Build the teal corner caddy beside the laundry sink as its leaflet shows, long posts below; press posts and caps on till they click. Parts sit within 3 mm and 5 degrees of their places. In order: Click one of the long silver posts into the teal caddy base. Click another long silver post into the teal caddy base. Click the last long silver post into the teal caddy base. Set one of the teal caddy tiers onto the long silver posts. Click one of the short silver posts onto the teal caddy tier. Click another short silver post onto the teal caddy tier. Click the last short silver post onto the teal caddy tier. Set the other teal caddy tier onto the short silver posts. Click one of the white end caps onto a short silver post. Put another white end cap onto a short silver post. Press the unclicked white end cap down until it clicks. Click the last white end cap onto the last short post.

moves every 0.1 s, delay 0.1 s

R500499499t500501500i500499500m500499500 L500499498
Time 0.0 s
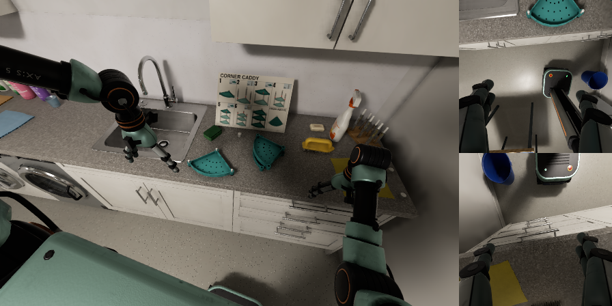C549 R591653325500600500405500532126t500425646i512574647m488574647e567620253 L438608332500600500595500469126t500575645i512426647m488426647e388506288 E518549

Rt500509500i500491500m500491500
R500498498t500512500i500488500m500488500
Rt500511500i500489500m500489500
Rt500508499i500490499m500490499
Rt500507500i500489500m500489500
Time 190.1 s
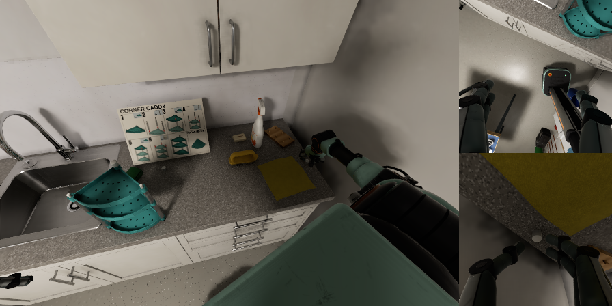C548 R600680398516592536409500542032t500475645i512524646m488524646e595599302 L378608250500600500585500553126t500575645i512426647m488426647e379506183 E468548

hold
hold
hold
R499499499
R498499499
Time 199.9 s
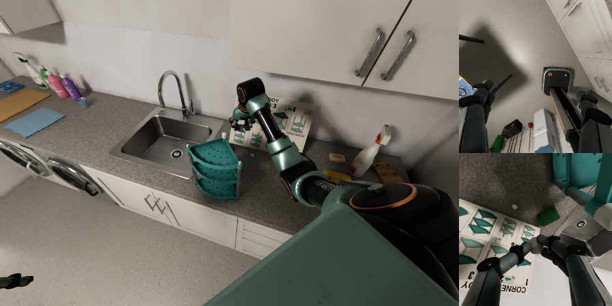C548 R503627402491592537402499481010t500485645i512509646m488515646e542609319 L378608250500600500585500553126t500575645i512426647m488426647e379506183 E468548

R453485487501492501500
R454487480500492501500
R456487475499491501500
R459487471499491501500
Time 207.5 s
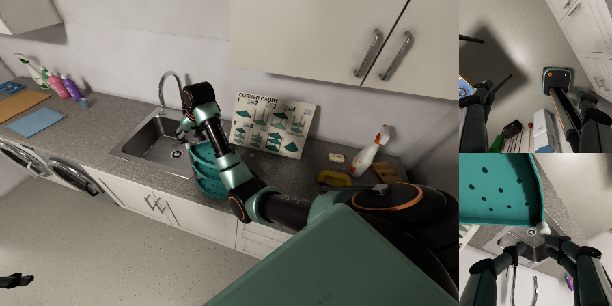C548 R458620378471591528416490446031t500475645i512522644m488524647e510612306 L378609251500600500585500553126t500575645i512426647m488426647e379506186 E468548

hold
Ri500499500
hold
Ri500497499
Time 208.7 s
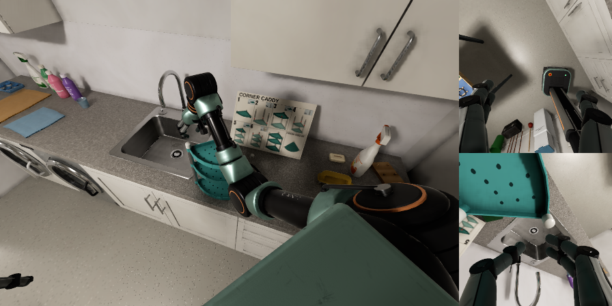C548 R462616380473592529415491448031t500475645i512524647m488524647e511609308 L378609250500600500585500553126t500575645i512426647m488426647e380506183 E468548

R536519530500502500500
R535521531500502499500
R533520531501503499500
R533520531501504499500
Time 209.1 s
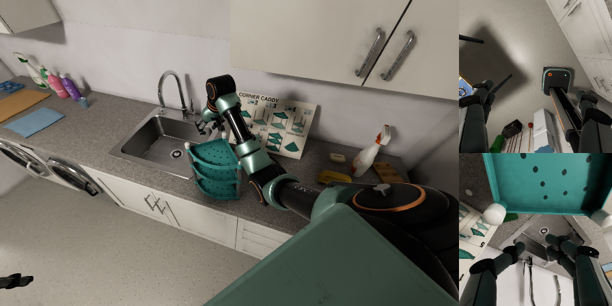C548 R476624393475592530413492451031t500475645i512524647m488524647e524609315 L378608250500600500585500553126t500575645i512426647m488426647e379506183 E468548

R532519531501504499500
R534521528502505498500
R536525523502506498500
R537529515501506498500
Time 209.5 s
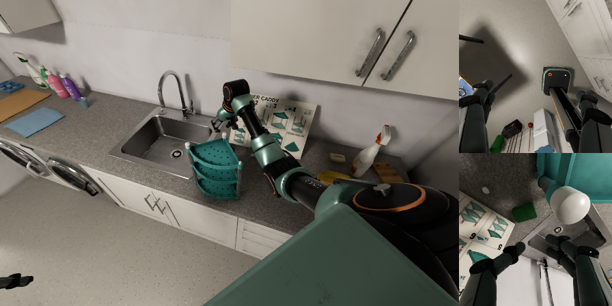C548 R491634407479592533410495457031t500475645i512524647m488524647e535607320 L378608250500600500585500553126t500575645i512426647m488426647e380506183 E468548

R537531508501506499500
R537534501501506499500
R536534498501505499500
R536536496501505499500
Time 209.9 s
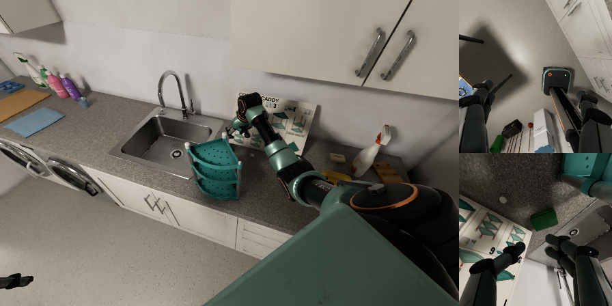C548 R509651410485592536406498466031t500475645i512524647m488524647e549611317 L378608250500600500585500553126t500575645i512426647m488426647e379506183 E468548

R534535495501505499500
R533536494500505499500
R533537494500505499500
R528535495501504499500
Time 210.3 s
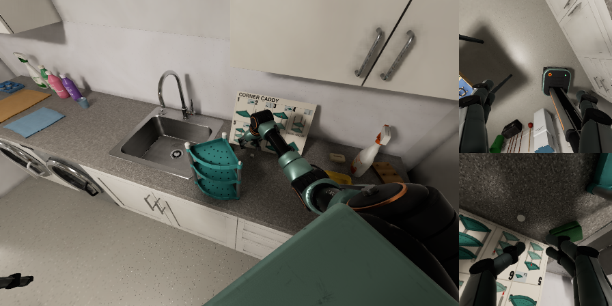C548 R522665408488592537404499472031t500475645i512524647m488524647e556613313 L378608250500600500585500553126t500575645i512426647m488426647e379506183 E468548

R523532497501504499500
R514527500501503499500
R506521502501502499500
R501512502500501500500
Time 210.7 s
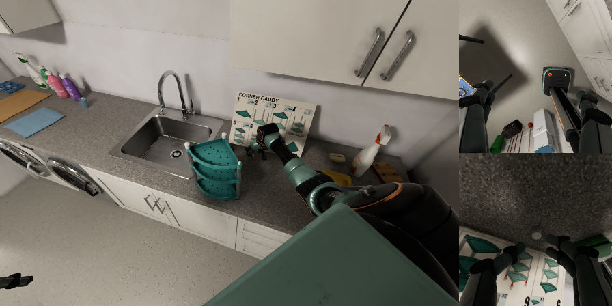C548 R530679408491592538403501477031t500475645i512524647m488524647e559615310 L378608250500600500585500553126t500575645i512426647m488426647e379506183 E468548

hold
hold
hold
R500504502
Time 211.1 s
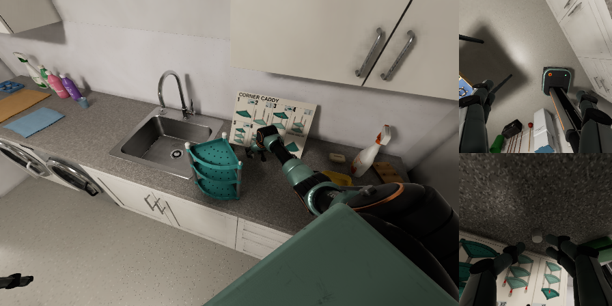C548 R530681409492592538403500478031t500475645i512524647m488524647e558615310 L378608250500600500585500553126t500575645i512426647m488426647e379506183 E468548

R498511506
R496515508
R497516508
R498514506
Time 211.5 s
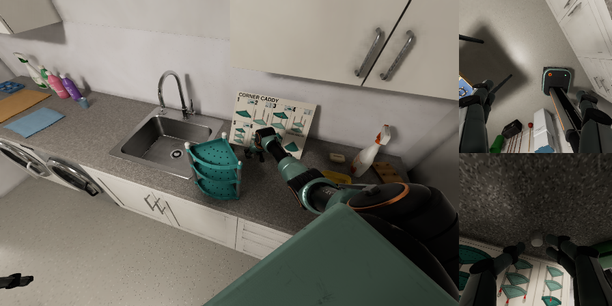C548 R529686412491592538403500478031t500475645i512524647m488524647e553613314 L378608250500600500585500553126t500575645i512426647m488426647e379506183 E468548

R499510503
R500505500
hold
Ri500501500
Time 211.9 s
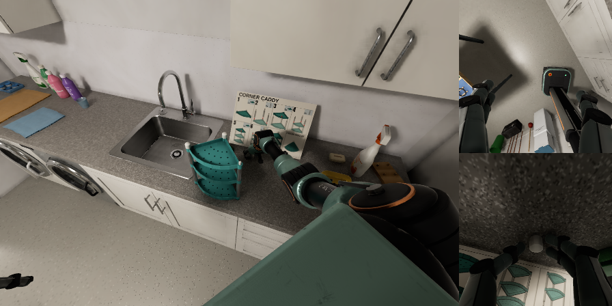C548 R529690413491592538403500478031t500475645i512523646m488524647e549611317 L378608250500600500585500553126t500575645i512426647m488426647e379506183 E468548

R501500499
hold
Rt500504500i500497500m500496500
Ri500496501m500495500
Rt500505500m500495500
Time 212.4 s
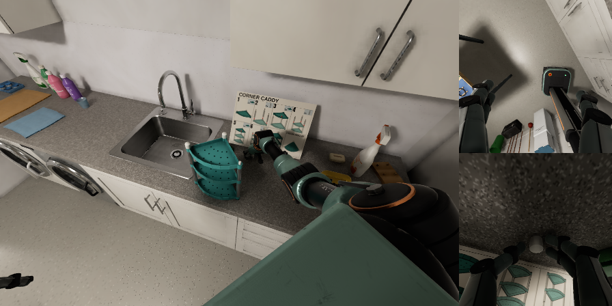C548 R529690413491592538403500478029t500477645i512523646m488523647e549611317 L378608250500600500585500553126t500575645i512426647m488426647e379506183 E468548

Rt500505500i500496500m500495500
Rt500504500i500495500m500495500
Rt500504500i500494500m500495500
Rt500504500m500495500
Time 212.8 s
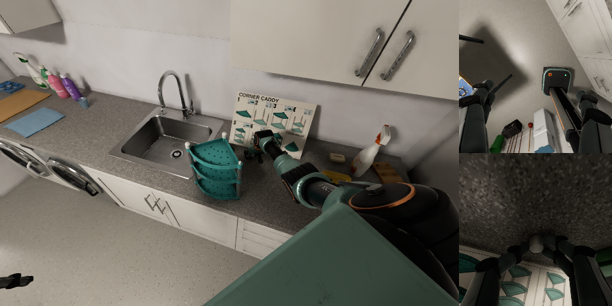C548 R529690414491592538403500478019t500482645i512519647m488517647e549611317 L378608250500600500585500553126t500575645i512426647m488426647e379506183 E468548

Rt500499500i500495500m500499500
Rt500499500i500494500
Ri500494500
Ri500495500
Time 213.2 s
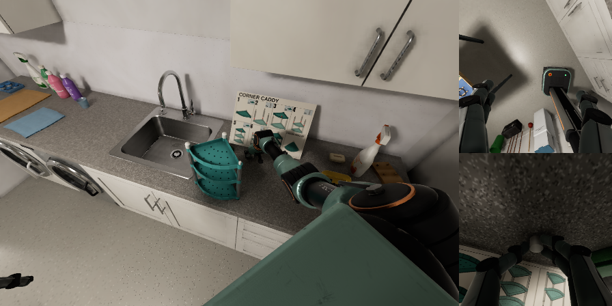C548 R529690414491592538403500478016t500482646i512514647m488516647e549611317 L378608250500600500585500553126t500575645i512426647m488426647e379506183 E468548

Ri500499500m500499500
Rt500511496i500492497m500491497
Rt500522490i500484493m500483493
Rt500528485i500478489m500478489
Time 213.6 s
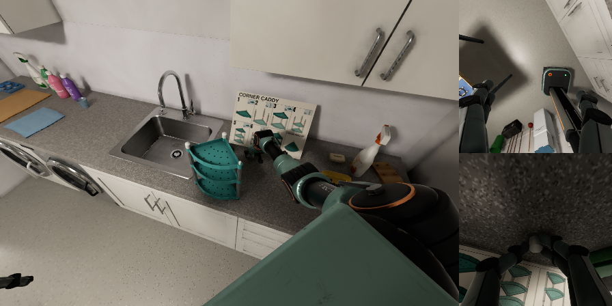C548 R529690414491592538403500478012t500484645i512512647m488514647e549611317 L378608250500600500585500553126t500575645i512426647m488426647e379506183 E468548

Rt500526486
Ri500478489m500478490
hold
Rt500524488
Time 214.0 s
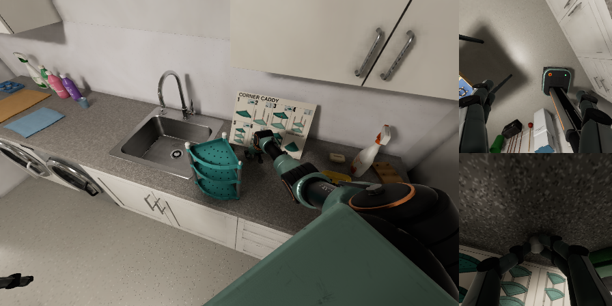C548 R529690414491592538403500478010t500486644i512512647m488514646e549611317 L378608250500600500585500553126t500575645i512426647m488426647e379506183 E468548

R502498499
R501489498500498500500
R500477496500496500500t500522490i500479490m500479491
R498469487499492500500t500516493i500484492m500484493
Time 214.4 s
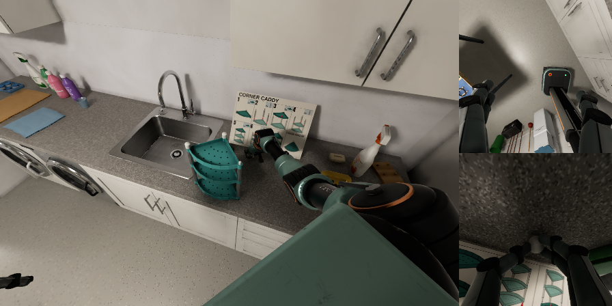C548 R529687413491592538403500476010t500486644i512512647m488514646e550611316 L378608250500600500585500553126t500575645i512426647m488426647e379506183 E468548

R495464477499487501500t500518492i500483492m500483493
R493462472499485501500t500521490i500481490m500481491
R492460469498484500500t500523488i500479489m500479490
R492461468498484500500t500525488i500478489m500478490
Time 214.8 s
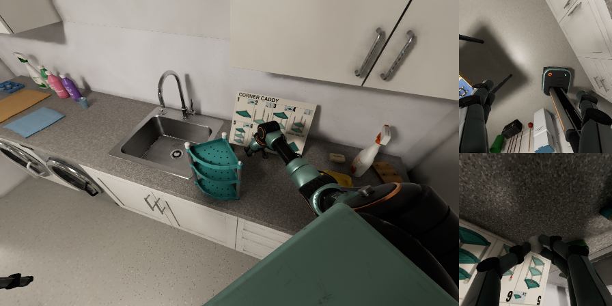C548 R526672403484593534409500458011t500485644i512512646m488514646e561615309 L378608250500600500585500553126t500575645i512426647m488426647e379506183 E468548

R492461469498485500500
R494461470498486500500t500524488
R495459471498487501500
R495457471497489501500
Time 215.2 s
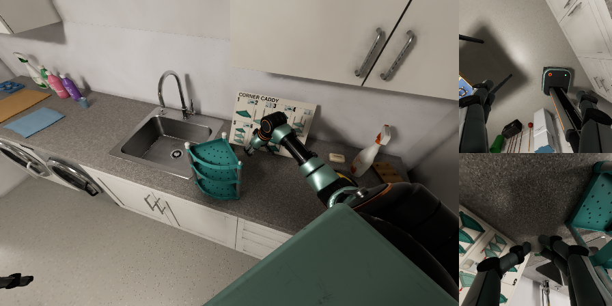C548 R522655390478593528421499439010t500486644i512512646m488514646e573613305 L378608250500600500585500553126t500575645i512426647m488426647e379506183 E468548

R495458472497491501500
R494459471498492501500
R492461469499493501500
R489462467499494501500
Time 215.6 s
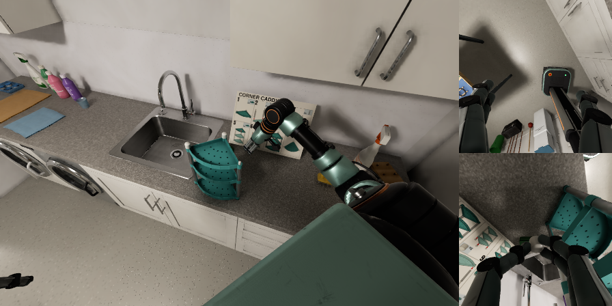C548 R519637377474594522430497429010t500486644i512512646m488514646e584606306 L378608250500600500585500553126t500575645i512426647m488426647e379506183 E468548

R487465466499496501500
R485468466499497501500
R483470465499497502500
R483476465500496502500
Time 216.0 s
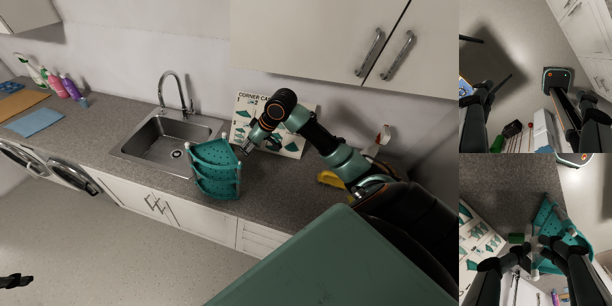C548 R513622362471594520434496425010t500486644i512512646m488514646e588601308 L378608250500600500585500553126t500575645i512426647m488426647e379506183 E468548

R485485468500495501500
R490500479499496501500
R496511491499498501500t500521490i500479490m500479491
R500509497t500519492i500481491m500481492
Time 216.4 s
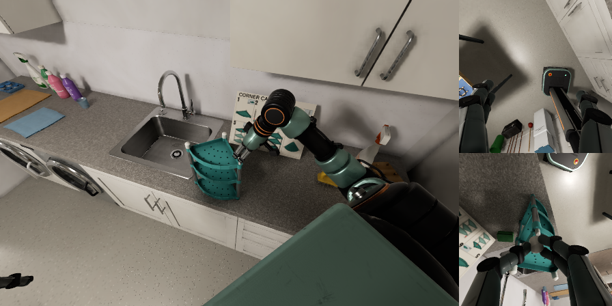C548 R507619351469593518439495421010t500486644i512512646m488514646e585604307 L378608250500600500585500553126t500575645i512426647m488426647e379506184 E468548

R501503498500499500500t500516493i500483492m500483493
R501500499
hold
R501499499500500501500
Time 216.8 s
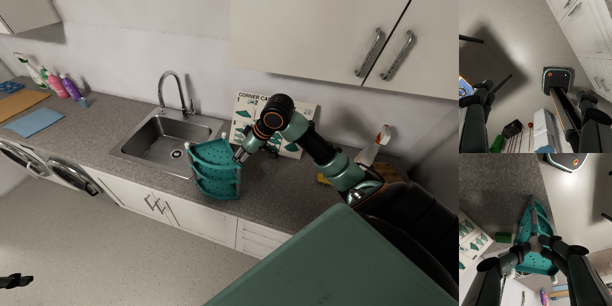C548 R507621351468593518440495421011t500485644i512512646m488514647e585606305 L378608250500600500585500553126t500575645i512426647m488426647e379506183 E468548

R501499499498500504500
R501500498496500507500
R502502498
R502504499
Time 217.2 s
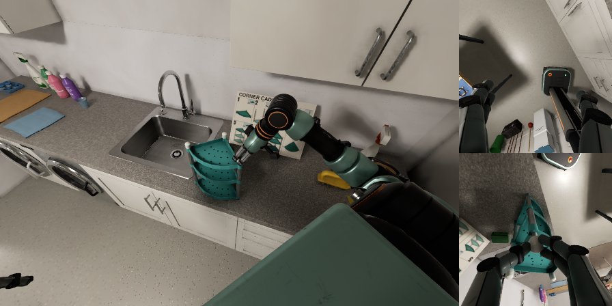C548 R507621350463592515440488421011t500485644i512512646m488514647e592600306 L378608250500600500585500553126t500575645i512426647m488426647e379506183 E468548

R501505500
R500504499
R500504499
R501505499
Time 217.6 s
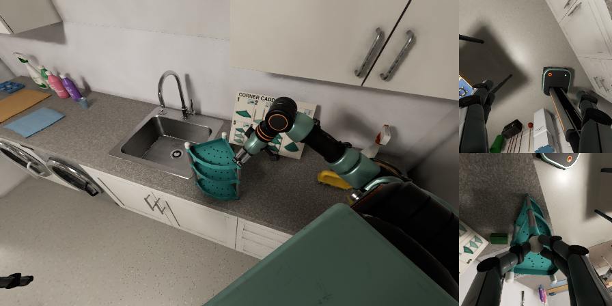C548 R507624350462591515440488421011t500485644i512512646m488514647e593600305 L378608250500600500585500553126t500575645i512426647m488426647e379506184 E468548

R502505499
R502504499
R501505499t500518493m500482492
R501507499t500520491i500481491m500480491
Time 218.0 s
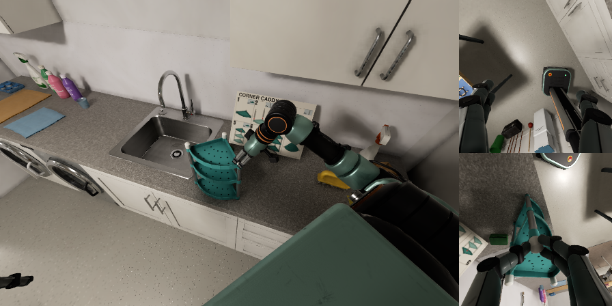C548 R507625351462591515440488421010t500485644i512512646m488514646e592601304 L378608250500600500585500553126t500575645i512426647m488426647e379506184 E468548

R502508500t500523489i500479490m500478490
R502510500t500524488i500478489m500477489
R502511500t500525486i500479490m500478490
R503513501
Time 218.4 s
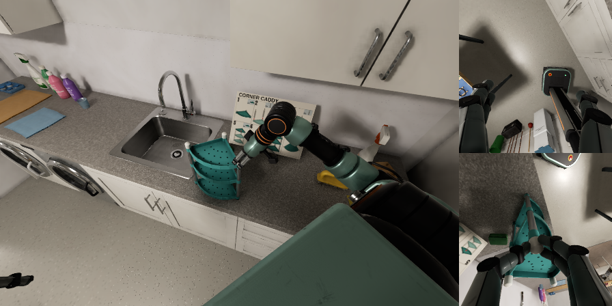C548 R506626351461591515440488421010t500486644i512512646m488514646e592602304 L378609250500600500585500553126t500575645i512426647m488426647e379506185 E468548

R502500502
hold
R500501501500500501500
hold
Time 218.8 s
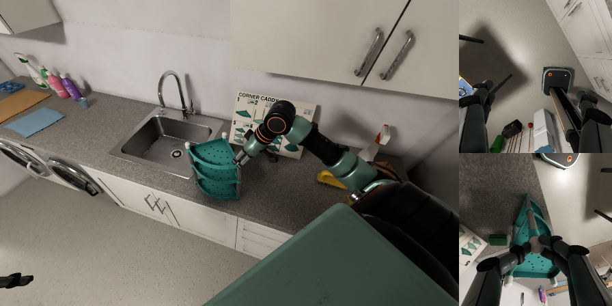C548 R507625351462591514440487421010t500486643i512512646m488514646e591602304 L378608250500600500585500553126t500575645i512426647m488426647e379506184 E468548

hold
hold
R501500500500500499500t500513495i500489496m500488496
R502499500t500501500i500499500m500499500
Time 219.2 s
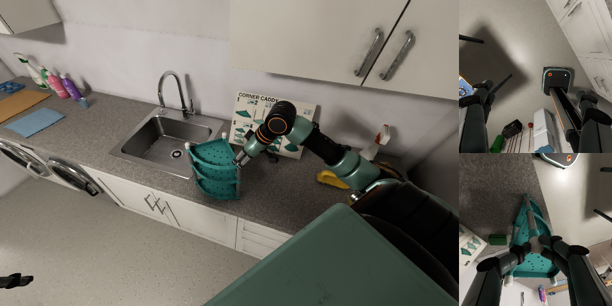C548 R507626351461591514440487421010t500486643i512512646m488514646e593601304 L378608250500600500585500553126t500575645i512426647m488426647e379506184 E468548

Rt500499500i500502500m500501500
R501499499t500498500i500503500m500502500
Rt500497500i500504500m500503500
Rt500492500i500510500m500508499
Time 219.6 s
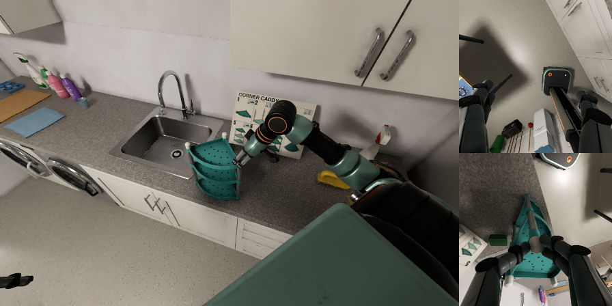C548 R507625350462591514440487421015t500483644i512514646m488517647e593601304 L378608250500600500585500553126t500575645i512426647m488426647e379506184 E468548

Rt500490500i500511500m500508499
Rt500494501i500508500m500506500
R501497499i500503500m500502500
R505488498
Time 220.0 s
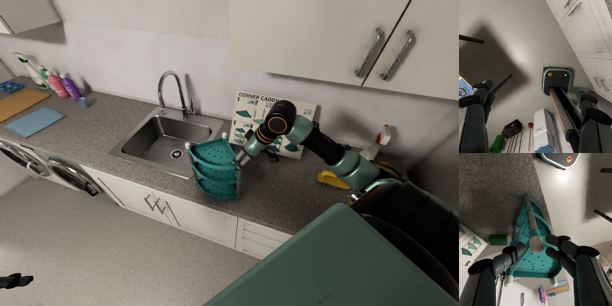C548 R507625350462591514440487421032t500475645i512524646m488524646e593601304 L378608250500600500585500553126t500575645i512426647m488426647e379506183 E468548

R508478496501500500500
R507467494502501500500
R505460492502501499500
R502457492503501499500
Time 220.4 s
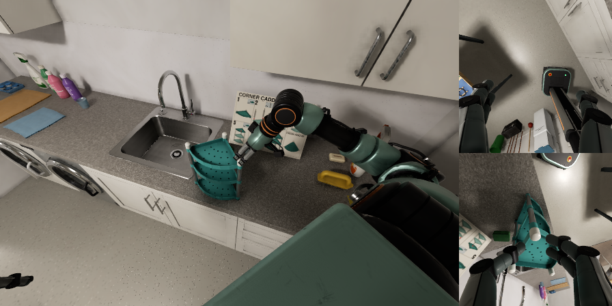C548 R509614349463591516440489421032t500475645i512524646m488524646e599588308 L378608250500600500585500553126t500575645i512426647m488426647e379506183 E468548

R500460493503501499500
R499468495502500499500
R499477496502500500500
R501487497501500500500
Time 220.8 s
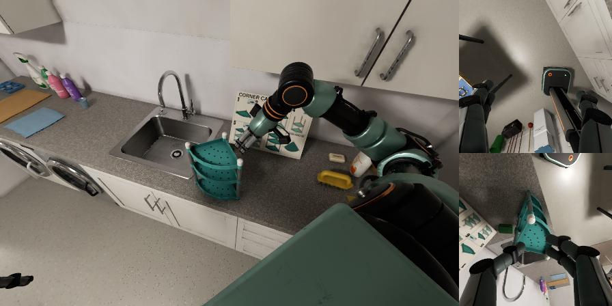C548 R509599347464591520439493421032t500475645i512524646m488524646e598581314 L378608250500600500585500553126t500575645i512426647m488426647e379506184 E468548

hold
hold
hold
hold
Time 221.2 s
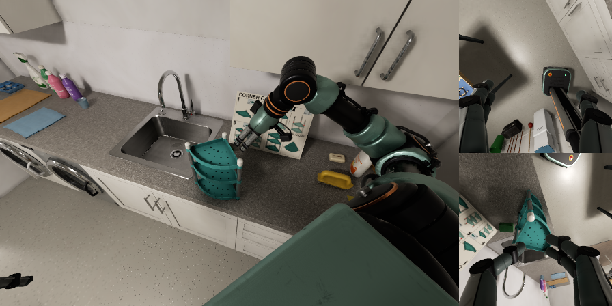C548 R509597346464591521439494421032t500475645i512524646m488524646e597581315 L378608250500600500585500553126t500575645i512426647m488426647e379506183 E468548

hold
R500500499
hold
hold
hold
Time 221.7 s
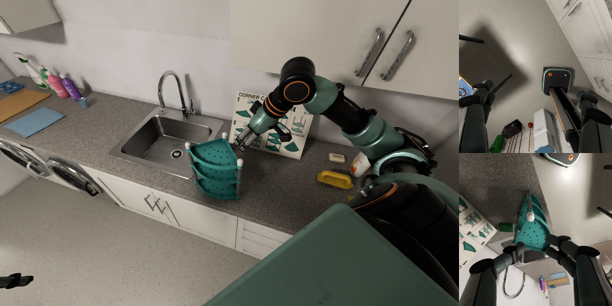C548 R509597346464591521439494421032t500475645i512524646m488524646e597582315 L378608250500600500585500553126t500575645i512426647m488426647e379506183 E468548

hold
hold
hold
hold
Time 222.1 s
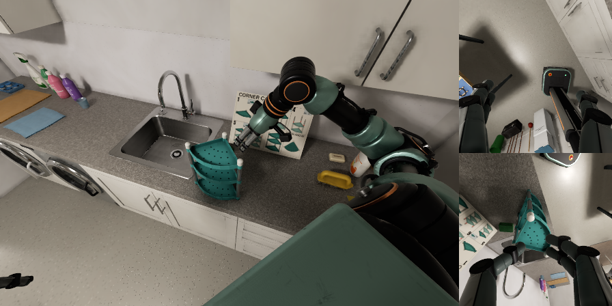C548 R509597346464591521439494421032t500475645i512524646m488524646e597582315 L378608250500600500585500553126t500575645i512426647m488426647e379506183 E468548

hold
hold
hold
hold
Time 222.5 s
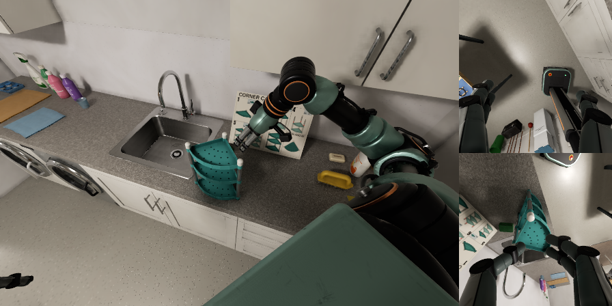C548 R509597346464591521439494421032t500475645i512524646m488524646e597582315 L378608250500600500585500553126t500575645i512426647m488426647e379506183 E468548

done
